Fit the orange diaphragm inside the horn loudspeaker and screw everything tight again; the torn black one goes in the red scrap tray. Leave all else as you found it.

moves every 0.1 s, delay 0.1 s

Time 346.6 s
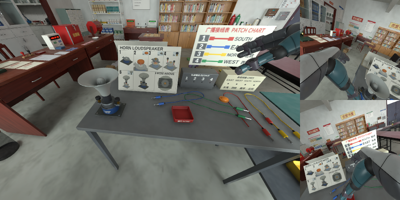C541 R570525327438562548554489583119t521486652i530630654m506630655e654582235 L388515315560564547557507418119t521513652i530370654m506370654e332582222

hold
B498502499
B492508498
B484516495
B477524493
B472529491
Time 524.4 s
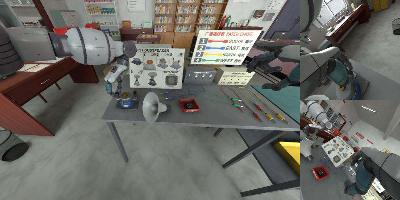C541 R605548336487589543454456577038t522518644i522598645m509554593e667536191 L449592378500600500556500583019t521460652i530421653m505421654e390517325

L499500498500452500500t500500499i500497500m500497500e485507493
L498500498500446500500i500499500m500497500
Re500500500 L498499498500445500500m500499500e469506483
L499500497500445499500t501499500i500502500m500501500
L499499497500445498500t501499500i500503500
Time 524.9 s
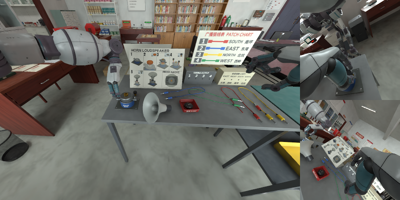C541 R606548336487589543454456577038t522518644i522598645m509554593e667536191 L448593377498600500472499596022t521462651i530419654m505418654e382519320

L500499497501446498500e454507465
L500499498501445498500
L501499498501445498500e457499459
L501499499500447498500
L502499499501451498500e468497463
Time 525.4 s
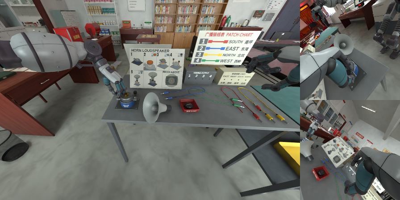C541 R606548336487589543454456577038t522518644i522598645m509554593e667536192 L448593376498600500404498529020t521461652i530422654m505419654e360521304

L502500500501455498500
L501498500501461498500e480491472
L501498500502466498500
L502498500502469499500i500502499
L501499500501470499500e491497486
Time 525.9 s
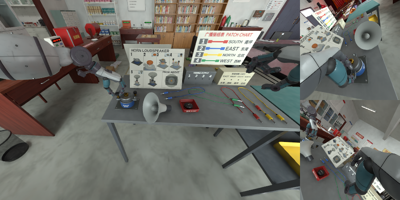C541 R606548336487589543454456577038t522518644i522598645m509554593e667536192 L449593376499600499409498458020t521461652i530421654m505419654e348517289

L501499501501470499500e492507490
L501500500501471499500e493513493
L500500500501471500500i499501500e495516497
L500500501501469500500e498517501
L500500502501466500500e501517506
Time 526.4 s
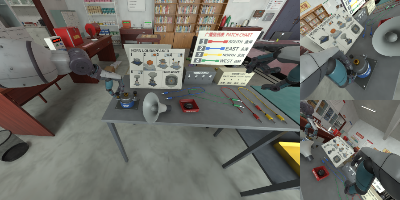C541 R606549337487589543454456577038t522518644i522598645m509554593e667536192 L449593375500600499445499417020t521461652i530421653m505419654e344521285

L500500501501464501500
L500500501501460501500
L500500501500456501500i500503499
L500500501500453501500e531489536
L500501502500449502500t499500500
